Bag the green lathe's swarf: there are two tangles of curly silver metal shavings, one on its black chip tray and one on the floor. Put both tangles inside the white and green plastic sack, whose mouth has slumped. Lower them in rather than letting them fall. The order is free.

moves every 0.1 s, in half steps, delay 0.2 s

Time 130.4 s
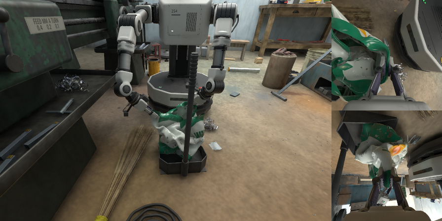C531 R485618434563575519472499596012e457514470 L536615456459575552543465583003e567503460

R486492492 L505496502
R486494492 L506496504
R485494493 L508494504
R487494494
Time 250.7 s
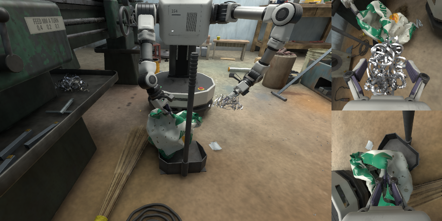C531 R507613420550586497440532427001e477503469 L590610462423556470513560579094e642502470

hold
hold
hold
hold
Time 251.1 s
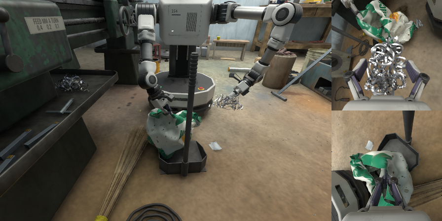C531 R507613420550586497440532427001e477503469 L590610462423556470513560579094e642502470

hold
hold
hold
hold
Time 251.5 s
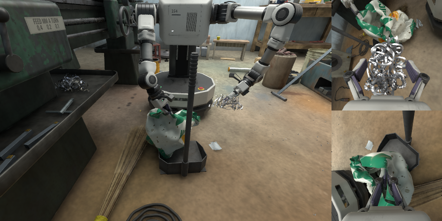C531 R507613420550586497440532427001e477503469 L590610462423556470513560579094e642502470

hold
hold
L493492498495504498500
L486486497490510495500
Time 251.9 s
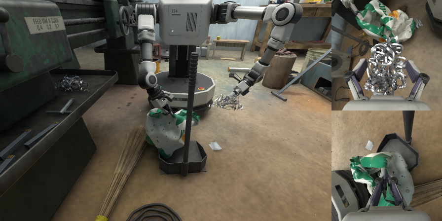C531 R507613420550586497440532427001e477503469 L590610462423556470513560579094e642502470

L478478493482516492500
L472472493477520489500
L469468490474524488500
L467466491474526488500
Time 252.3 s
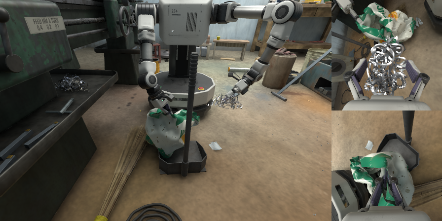C531 R507613420550586497440532427001e477503469 L586607461423557471523567571094e640498469

L466466489472526489500
L467464491472526487500
L465466492472526487500
L467464491472526487500
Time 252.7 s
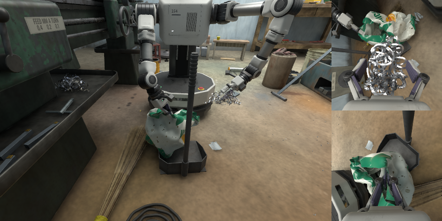C531 R507614420550586497440532427001e477503469 L579600458423559474541576550094e635492467

L466466489472524489500
L466466489472524489500
L464466490472524489500
L465468492472526487500
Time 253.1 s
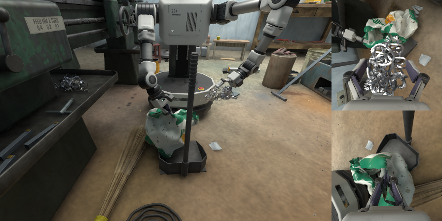C531 R507613420550586497440532427001e477503469 L574595456424560476553579531094e629485465

L464470488472526487500
L463476486474526486500
L458482484474524488500
L454488481472524489500
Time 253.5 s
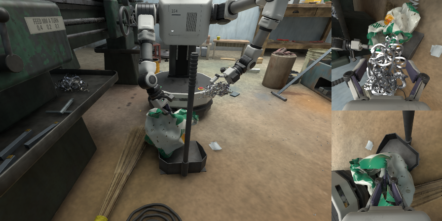C531 R507613420550586497440532427001e477503469 L567590454425563478563577507094e619478463

L451494478472524487500
L450498476472526487500
L449500476472526487500
L449502476472526489500
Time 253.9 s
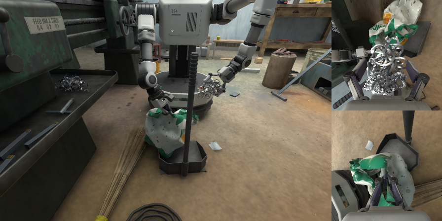C531 R507613420550586497440532427001e477503469 L558588450427565478569571482094e604474461

L449502476472524489500
L448502474472524489500
L448500474472524487500
L450500474472524487500
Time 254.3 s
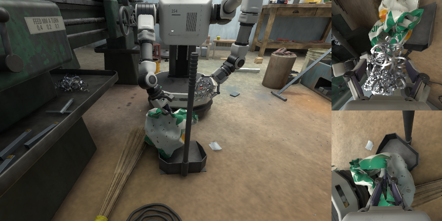C531 R507613420550586497440532427001e477503469 L548589445429567479569560459094e588474460

L450500474472526487500
L450502474472526487500
L451502478474524488500
L456500480475520490500
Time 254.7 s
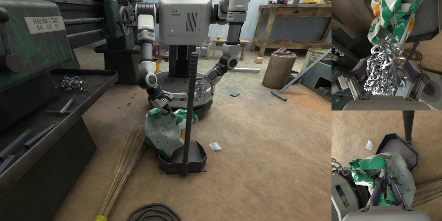C531 R507613420550586497440532427001e477503469 L538590439431569478564544438094e575474462

L466500483480516492500
L474500488485512495500
L487498494492506496500
hold
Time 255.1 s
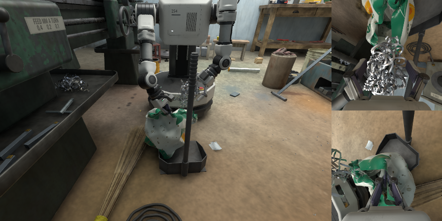C531 R507613420550586497440532427001e477503469 L531590436433570477558531425094e566475464

hold
hold
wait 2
L493502505496506500500
L486504509491510499500
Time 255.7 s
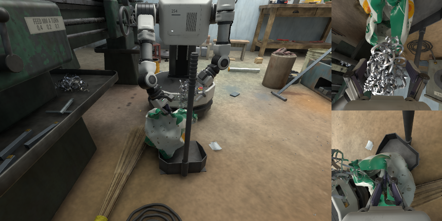C531 R507613420550586497440532427001e477503469 L530590436433570476558530424094e565474464

L481506513489514500500
L480506514487514500500
L478508515487514500500
L478508515487514500500
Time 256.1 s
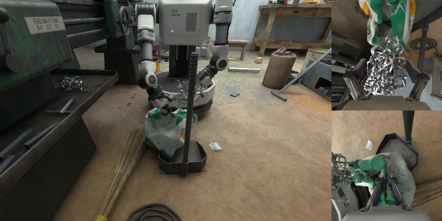C531 R507613420550586497440532427001e477503469 L527591438432569477552525418094e563476465

L480508514487516500500
L480512514487516500500
L485522510492512501500
L491532505494506500500
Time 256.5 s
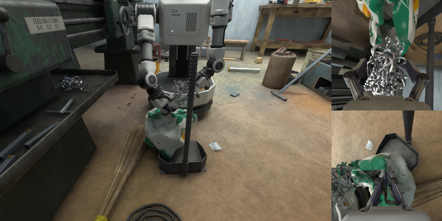C531 R507613420550586497440532427001e477503469 L523594440429567479542517411094e559479465

L497540503
L501542502
L501542502
L503542501500500500500
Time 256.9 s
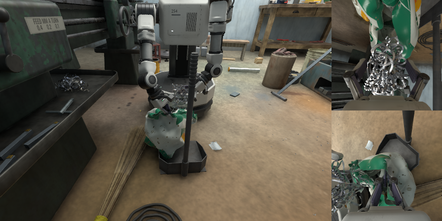C531 R507613420550586497440532427001e477503469 L522601441428567479541515410094e559486464

L503542501
L503542501
L501540502
L501534502
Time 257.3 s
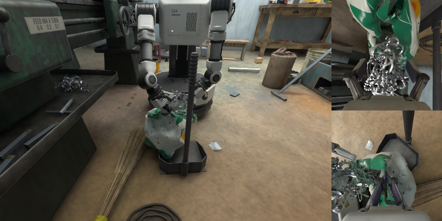C531 R507613420550586497440532427001e477503469 L522609441428567479541516410094e561495462

L503520501
L502508499
hold
hold
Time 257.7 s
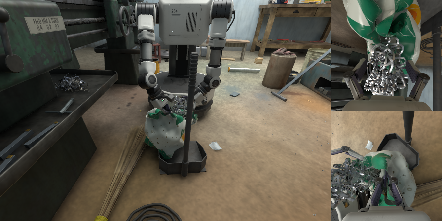C531 R507613420550586497440532427001e477503469 L522614441428567479541516410094e562500461

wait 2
L497500503499506498500
L495504504498512494500
R500494494 L491508505497518492500
R501492485 L491510503497522492500
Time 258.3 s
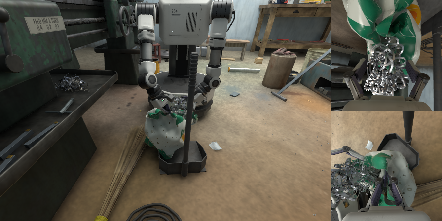C531 R507613420550586497440532427001e477503469 L522615441429568481538515409094e562500461

R501492478 L491512503498522494500
R501492478 L491512503496522495500
R501490478 L491516505496518495500
R501490480 L493520505496516495500
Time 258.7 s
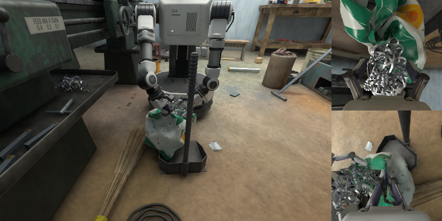C531 R507612416550586497440533427001e477505469 L520618442430571491523511403094e562502461

R501492487 L496528501499510496500
R500496496 L498532501499506498500
L500534500
L500534500500500500490
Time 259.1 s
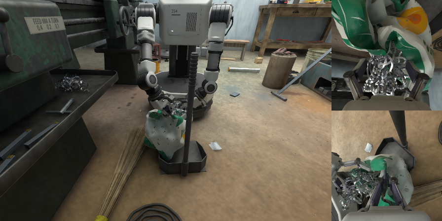C531 R508611414550586497440533427001e477506469 L519622442431572495517510402094e562506461

L500534500
L500532500
L501520502
hold
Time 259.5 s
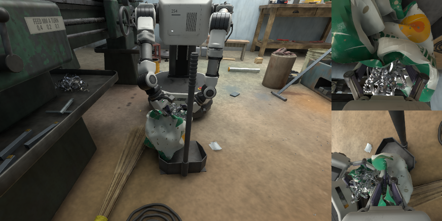C531 R508612414550586497440532427001e477506469 L519629442431572495517510402093e563514462

L501500502
hold
hold
hold
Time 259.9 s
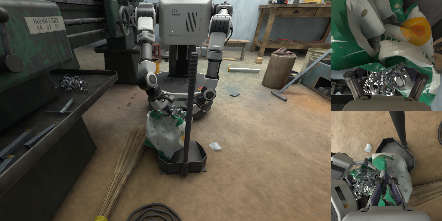C531 R508612414550586497440532427001e477506469 L519630441431572495517510402093e563515462

hold
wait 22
L500512500502498493500
L501526497502496489500
L502536495503494486500
